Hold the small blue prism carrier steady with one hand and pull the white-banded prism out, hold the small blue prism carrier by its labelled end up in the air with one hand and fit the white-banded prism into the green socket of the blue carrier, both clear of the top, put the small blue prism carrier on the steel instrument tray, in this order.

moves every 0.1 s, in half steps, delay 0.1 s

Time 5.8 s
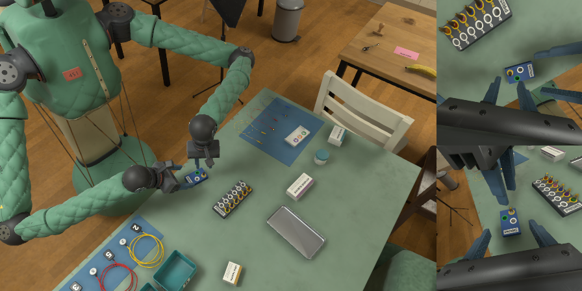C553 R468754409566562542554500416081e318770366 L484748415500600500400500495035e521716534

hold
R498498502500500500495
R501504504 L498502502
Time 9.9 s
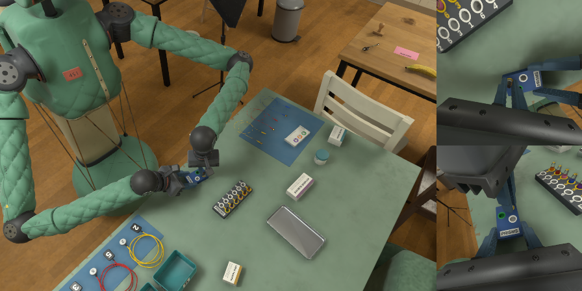C553 R472764411567561543554500416049e319774370 L484761416500600500400500495011e520722535

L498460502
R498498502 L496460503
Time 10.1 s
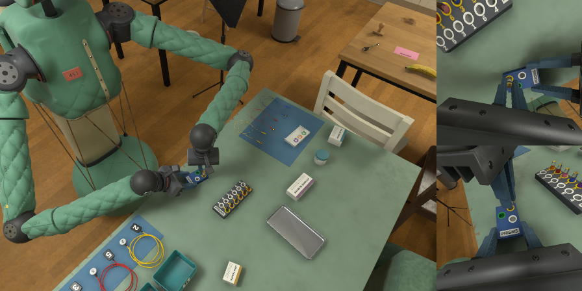C553 R472764411566562542554500416049e319774370 L484757416500600500400500495011e520720535

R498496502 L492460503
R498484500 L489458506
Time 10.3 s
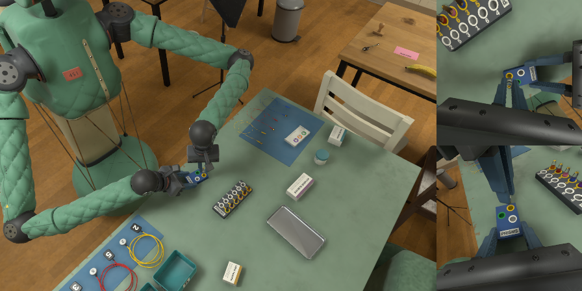C553 R472764411566562542554500416049e319774370 L483753416500600500400500495012e520718534

R498468500 L485456507
R498452502 L483454507e504466489
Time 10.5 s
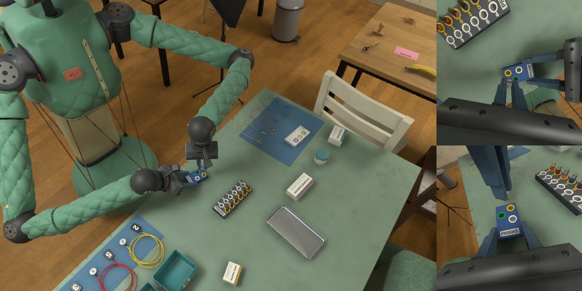C553 R472763411566562542554500416049e319774370 L482749416500600500400500495011e520718534

R500440502 L481452509e510444496
R498436500 L482454511e508452497
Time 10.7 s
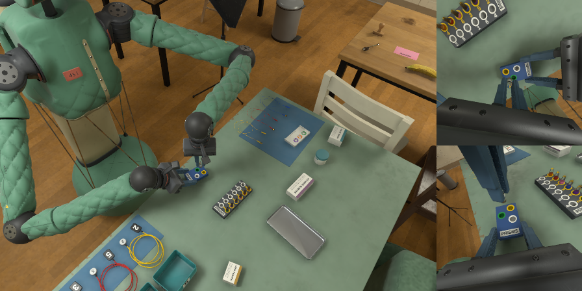C553 R472758412566562542554500416049e321772368 L480745417500600500400500495011e521714534

R498438500 L481458509
R498444500 L487464506e501480492
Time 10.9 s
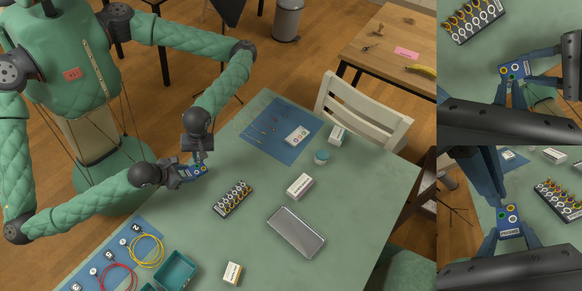C553 R472751411566562542554500416049e323770367 L478740418500600500400500495011e522708534

R500452502 L492468503e501472492
R498464502 L494478503e501472494
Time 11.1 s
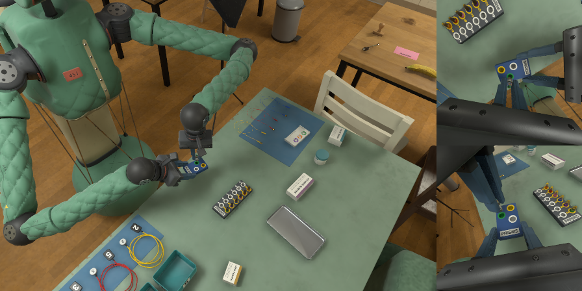C553 R472745411566562542554500416049e325766365 L477736418500600500400500495011e523703534

R498478502 L496490503e502478498
R498488500 L498498500
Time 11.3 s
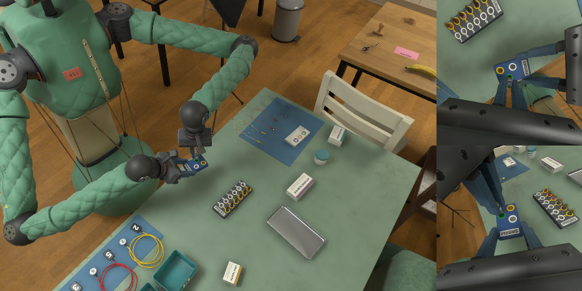C553 R472742411566562542554500416049e326765364 L477735419500600500400500495011e523700534

L500502500
L498504500
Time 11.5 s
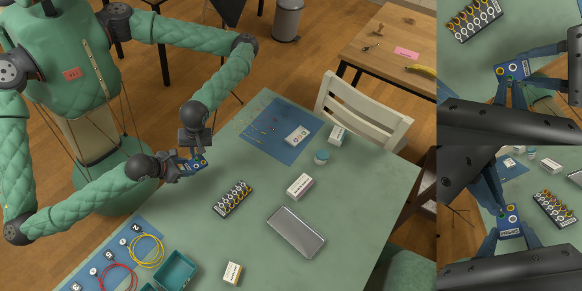C553 R472742411566562542554500416049e326765364 L477736418500600500400500495011e523700534

R498496502 L498500502
hold
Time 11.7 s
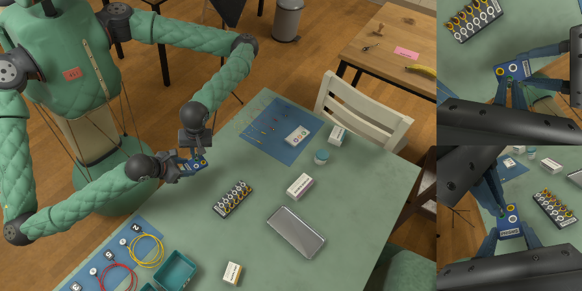C553 R472742411566562542554500416049e326765364 L477736418500600500400500495011e523700534

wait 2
L498500500
L498504500
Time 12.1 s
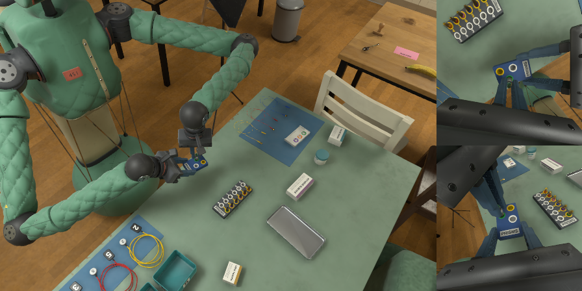C553 R472742411566562542554500416049e326765364 L477736418500600500400500495011e523700534

L498506500
L498504502
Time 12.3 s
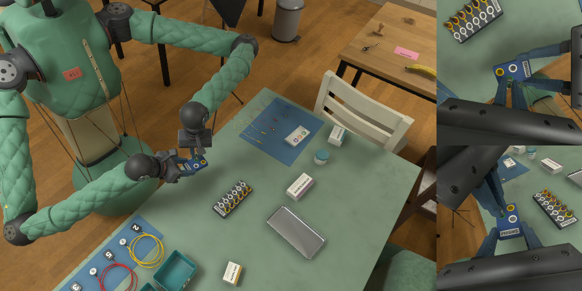C553 R472742411566562542554500416049e326765364 L477737418500600500400500495011e523701534

L498504502
L498508502
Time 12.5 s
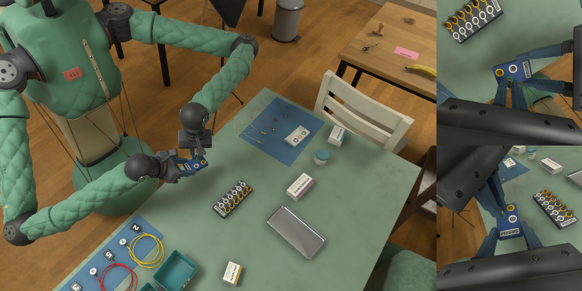C553 R472742411566562542554500416049e326765364 L477738418500600500400500495011e523701534

L498510500
L498510500
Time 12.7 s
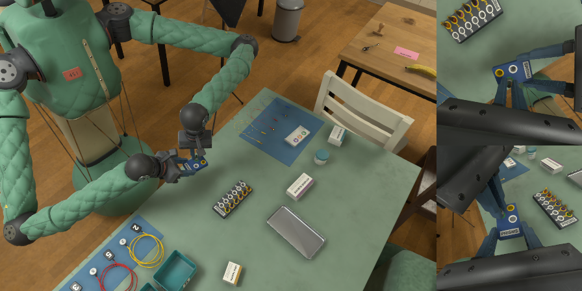C553 R472742411566562542554500416049e326765364 L477738418500600500400500495011e523701534

L498508500
L498508502
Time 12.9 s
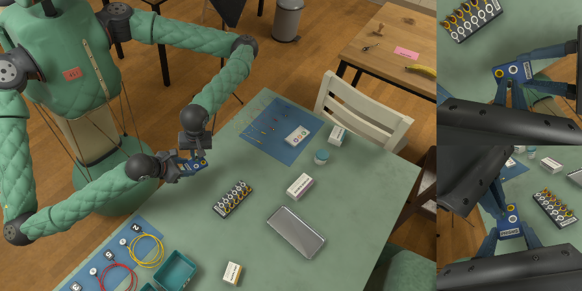C553 R472742411566563542554500416049e326765364 L477739418500600500400500495011e523702534

hold
hold
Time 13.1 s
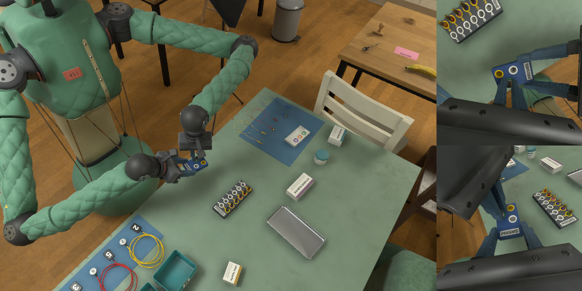C553 R472742411566563542554500416049e327765364 L477740418500600500400500495011e523702535

hold
L498496500
L498492500
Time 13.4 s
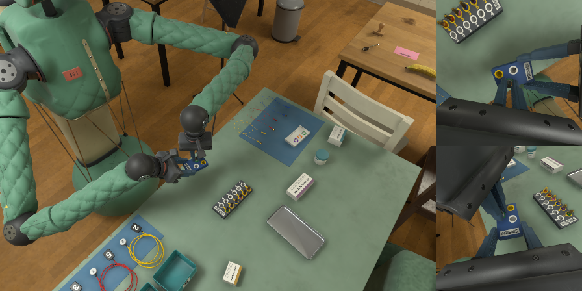C553 R472742411566563542554500416049e327765364 L477740418500600500400500495011e523702535

L498492500
hold
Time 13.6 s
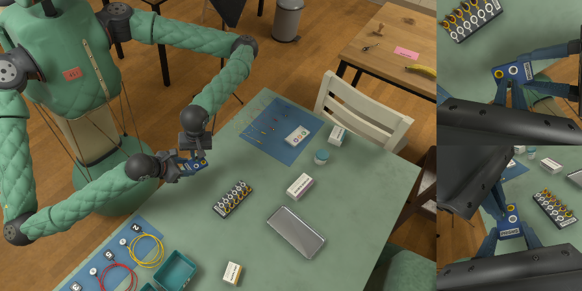C553 R472742411566562542554500416049e326765364 L477740418500600500400500495011e523702534

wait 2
L498496502500500500510
L498496502500500500509
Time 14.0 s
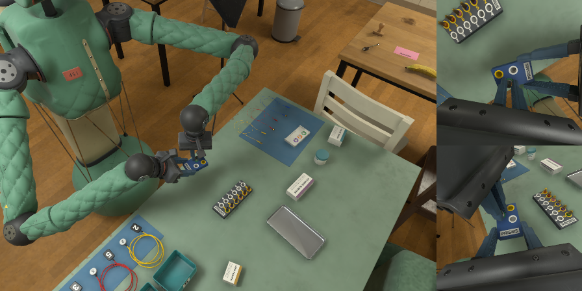C553 R472742411566562542554500416049e326765364 L477740418500600500400500495011e523702534

hold
hold
